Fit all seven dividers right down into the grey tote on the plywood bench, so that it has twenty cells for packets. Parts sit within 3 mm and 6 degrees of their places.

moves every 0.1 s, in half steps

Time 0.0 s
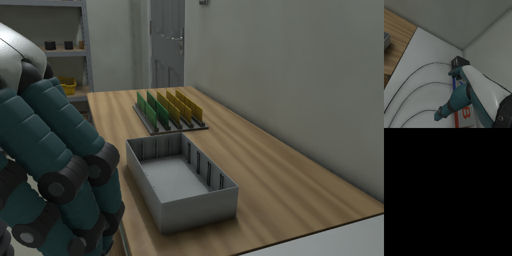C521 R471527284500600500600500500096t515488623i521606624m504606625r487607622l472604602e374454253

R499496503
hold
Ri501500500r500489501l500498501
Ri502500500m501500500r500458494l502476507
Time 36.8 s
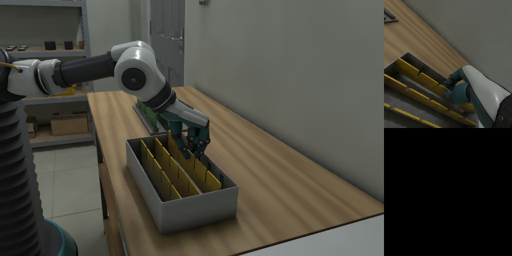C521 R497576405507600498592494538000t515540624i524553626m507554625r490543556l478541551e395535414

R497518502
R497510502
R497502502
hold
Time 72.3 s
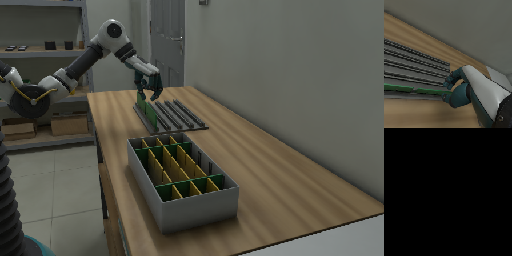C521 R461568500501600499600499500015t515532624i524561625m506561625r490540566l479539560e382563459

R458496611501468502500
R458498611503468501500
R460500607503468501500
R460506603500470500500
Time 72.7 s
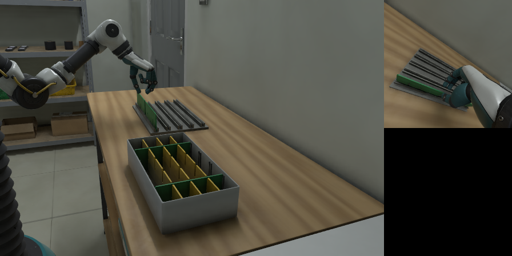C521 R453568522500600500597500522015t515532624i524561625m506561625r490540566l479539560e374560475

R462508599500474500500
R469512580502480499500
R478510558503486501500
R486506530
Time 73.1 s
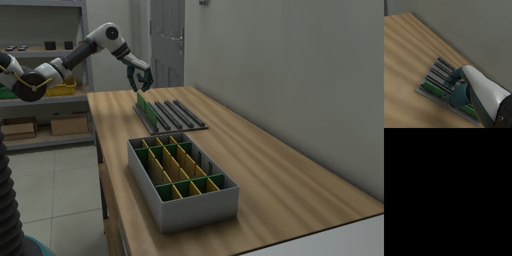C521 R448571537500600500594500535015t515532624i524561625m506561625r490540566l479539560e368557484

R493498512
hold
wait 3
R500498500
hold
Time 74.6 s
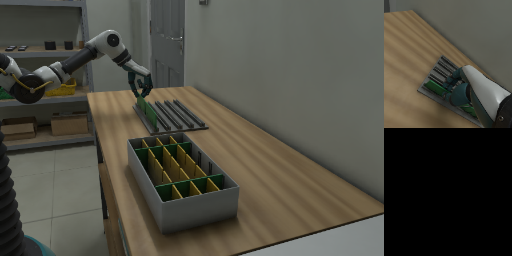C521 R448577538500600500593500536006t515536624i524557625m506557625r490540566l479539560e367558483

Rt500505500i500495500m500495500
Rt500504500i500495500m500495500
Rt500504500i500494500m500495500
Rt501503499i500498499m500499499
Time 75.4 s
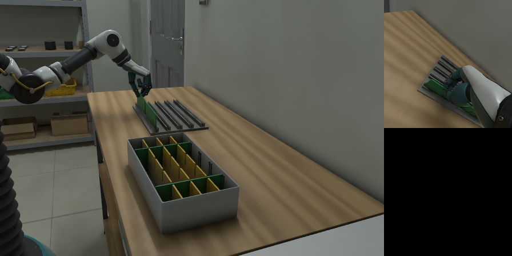C521 R448576538500600500593500536000t515540624i523554625m506554625r490540563l479539557e367558483

R498444501i499493498r500500497l501501497
R498428501
R497422499r500500497l500500498
R497432499r500501497l500500498
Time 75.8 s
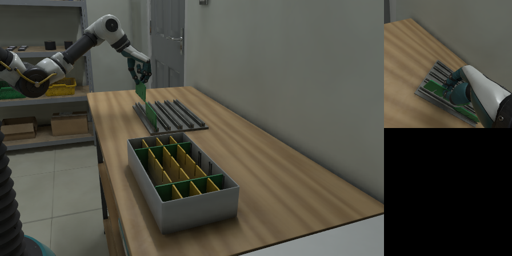C521 R448563538500600500593500536000t515540624i524553625m507554625r490540560l479540554e369554487

R497456499
hold
Rr499501498l500501498
hold
hold
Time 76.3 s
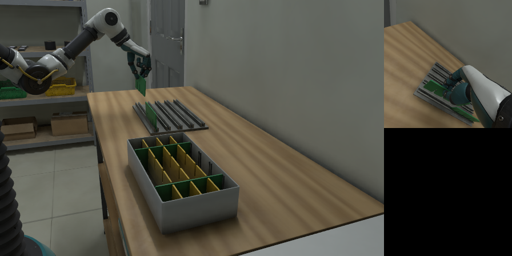C521 R448559538500600500593500536000t515540624i524553625m507554625r490542556l478541551e371552488

R507488474500510500500r500501499l500501499
R518480443499518498500
R528478415497526499500
R532482400497532499500
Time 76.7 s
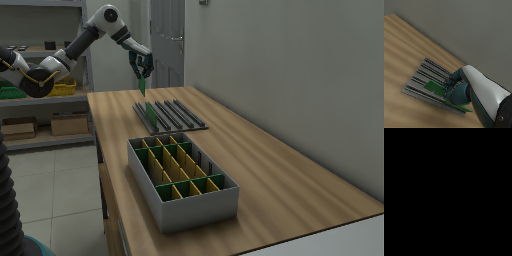C521 R452557525500600499597500523000t515540624i524553625m507554625r490543556l478542551e374553484

R535488396497536499500
R534494394497536499500
R534496394497536499500
R535494396496536498500
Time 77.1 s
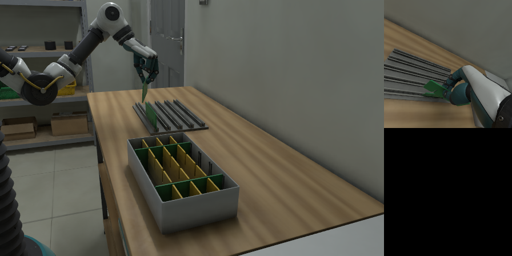C521 R460556504500600498600500497000t515540624i524553625m507554625r490543556l478542551e382557472

R535496393494536499500
R534496394496534501500
R535496393497536499500
R535494393496536498500
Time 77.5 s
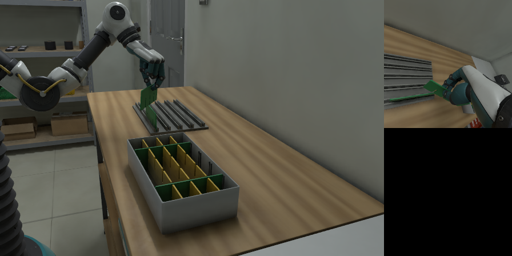C521 R468556482500600496596499472000t515540624i524553625m507554625r490543556l478542551e391557457

R535496393496536498500
R534496394496536501500
R535496393497536499500
R534496394496534498500
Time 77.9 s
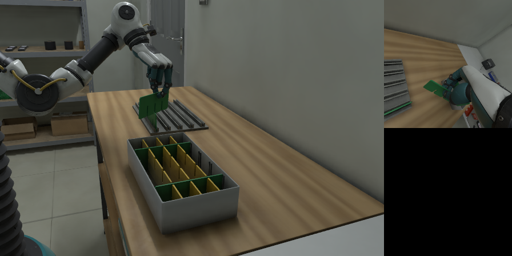C521 R475556460499600494586498450000t515540624i524553625m507554625r490543556l478542551e398553440

R535494393496536498500
R535494393497536499500
R535494393497536499500
R534496394496536498500
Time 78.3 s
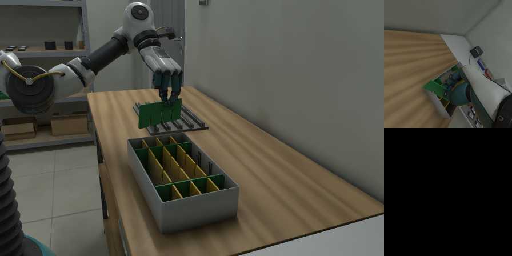C521 R483556438497600492571496430000t515540624i524553625m507554625r490543556l478542551e404546425

R534496394496536498500
R535496393496536498500
R535498393497534499500
R535502396497532499500
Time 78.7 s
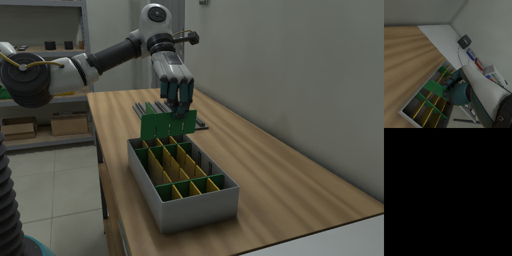C521 R490556417495599491552495414000t515540624i524553625m507554625r490543556l478542551e407538416

R531510398497528499500
R530514406496524498500
R523512425496518498500
R515508450497512499500
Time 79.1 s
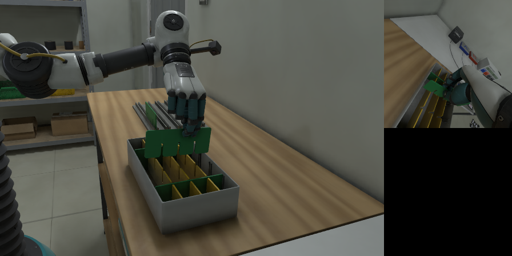C521 R496559399494599490537493407000t515540624i524553625m507554625r490543556l478542551e411533416

R506502472
hold
hold
Rt503511496r500501500
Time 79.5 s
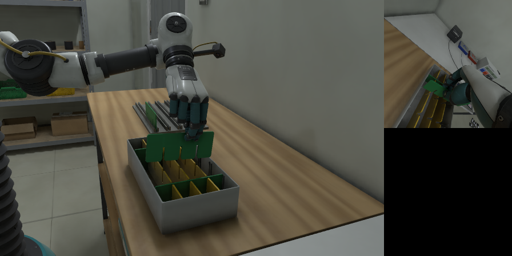C521 R497560397494599490536493407000t515540624i524553625m507554625r490543556l478542551e412531416

R496496501499500498500
hold
hold
R497502502
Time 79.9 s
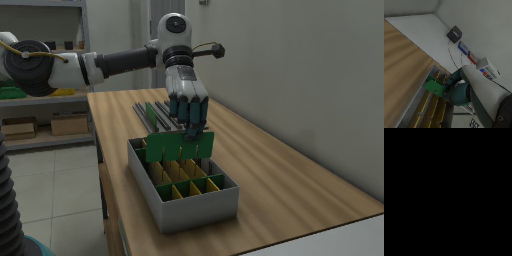C521 R497560397494599489536492407000t515540624i524553625m507554625r490543556l478542551e411532416

R497508502499500498500
R497510502
R496508501
R498508501
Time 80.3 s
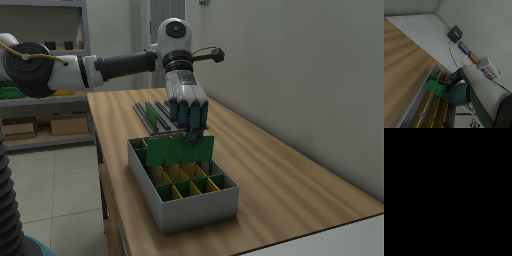C521 R497563397495599489536491407000t515540624i524553625m507554625r490543556l478542551e411533416

R499510503
R498508501501500497500
R494510499503500493500
R490512495504500488500
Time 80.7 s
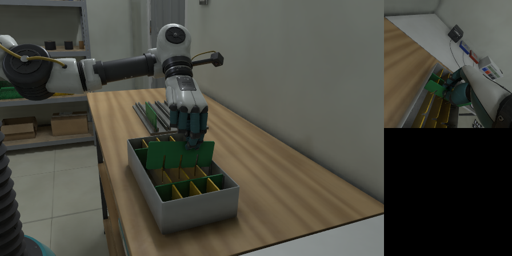C521 R498566397498599490536491407000t515540624i524553625m507553625r490543556l478542551e410534416

R487514494506500487500
R489508498
hold
hold
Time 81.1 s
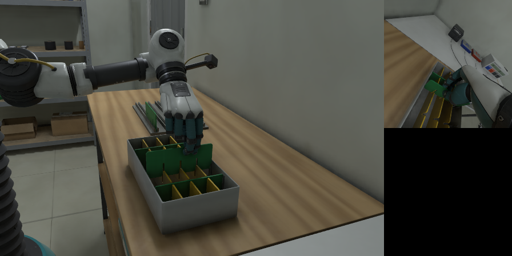C521 R497568397502600492535492407000t515540624i524553625m507553625r490543556l478542551e407535409

hold
hold
R494506499502500499500t501511496i498493497
R494516499
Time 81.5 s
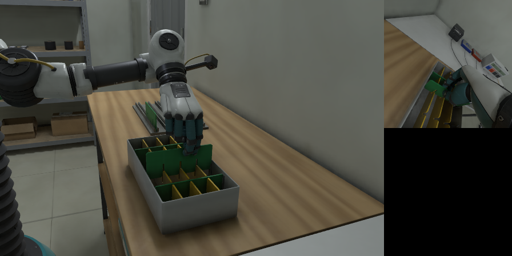C521 R496569397503600493535492407000t515540624i524552625m507553625r490543556l478542551e407535409

R494520499
R496520501
R496522501
R496524501
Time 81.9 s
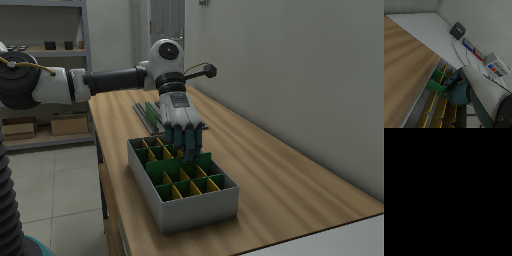C521 R496574397503600493535492407000t515540624i524552625m507553625r490543556l478542551e406537409

R497524499
R497520499
R497514499
R496508501
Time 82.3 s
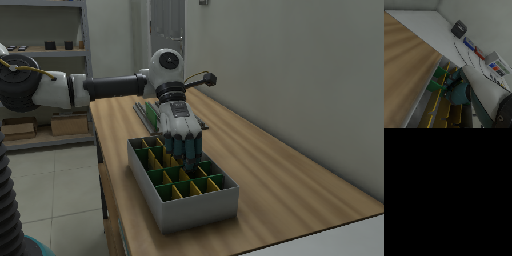C521 R496579396503600493535492407000t515539624i524552625m507553625r490543556l478542551e405539410

R496502501
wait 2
Rt501506498i499497499m500497499
R497496502t499500500i500499500m500499500
R495494503t500498500i500502500m500502500
R495490503t500496500i500504500m500504500
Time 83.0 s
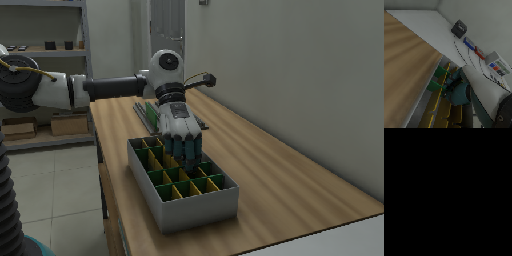C521 R496579397503600493535492407002t515538624i524554626m507555625r490543556l478542551e405539411

R497476502t500494500i500508500m500507500r500499502l500499501
R495458503499498498500i500508499m500506499r500500504l501498505
R490444518500486500500i500505500m500504500r500499504l500499504
R484442537501474502500i500501500r500497504l501498504
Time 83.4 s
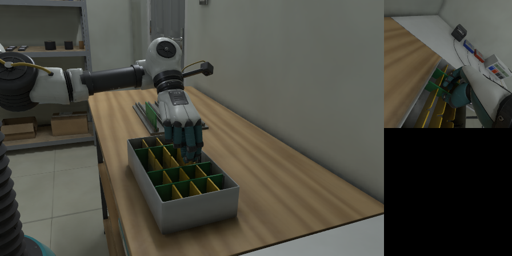C521 R496571399503600493541492409014t514533624i524562625m507562625r490542560l478540555e405537407

R476458561501466502500r500497504l500499504
R469480580501462502500r500499504l501499504
R465496590502460503500r500500504l500501503
R467498591502458503500r500500502l500500502
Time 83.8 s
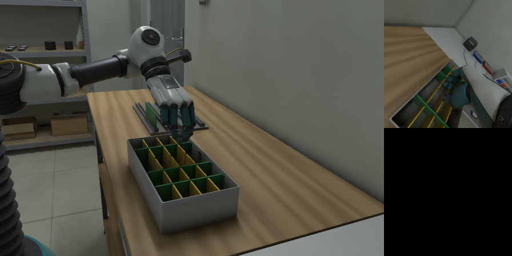C521 R490568415504600494564493423014t515532624i524561625m507562625r490540565l479539559e401536400

R468498593502458503500r500500502l500500501
R468496590501460502500
R468496593501460502500
R468498590502460503500
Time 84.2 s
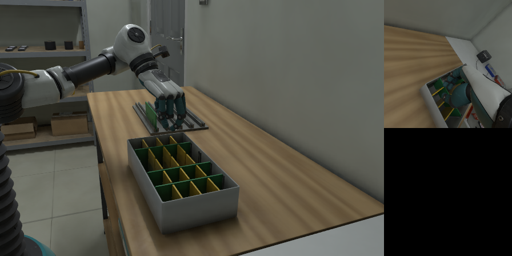C521 R484568434504600496583494444014t515532624i524561625m507562625r490540566l478539560e398542402

R469498592504460502500
R468498590504460502500
R468496593501458502500
R468496593501458502500
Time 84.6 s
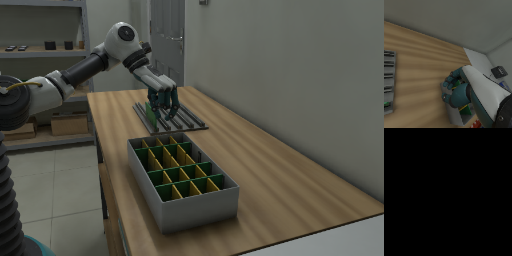C521 R477568453503600498595497470014t515532624i524561625m507562625r490540566l478539560e396550410

R468496593501460502500
R468496590501460502500
R468496590501460502500
R468498590501460502500
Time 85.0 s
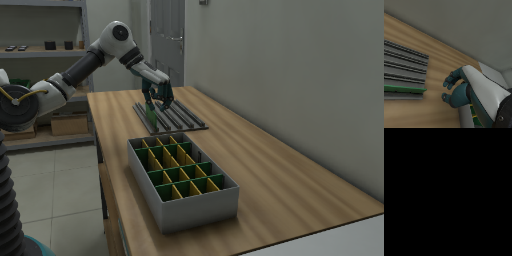C521 R471568471502600499600498498014t515532624i524561625m507562625r490540566l478539560e392557424

R468498593502458503500
R466498594502460503500
R465504597501462502500
R465510597501466502500
